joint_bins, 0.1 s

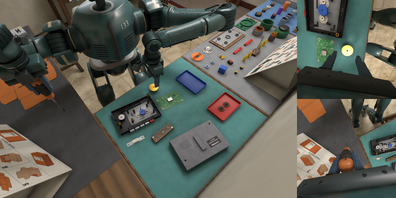R joints 132 70 -91 121 -54 115 -123, 291 -295 250, -3 0 -100, -3 100 0, 32. L joints 106 40 -94 137 -77 86 9, 281 114 82, 1 0 -100, -100 -6 -1, 58. Torso joints 264. Base. Camera 756 -77 676, -53 18 -83, 39 92 -5

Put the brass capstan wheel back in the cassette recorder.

128 128 128 128 128 128 128 1 128 128 128 129 128 128 128 134 128 128 128 128
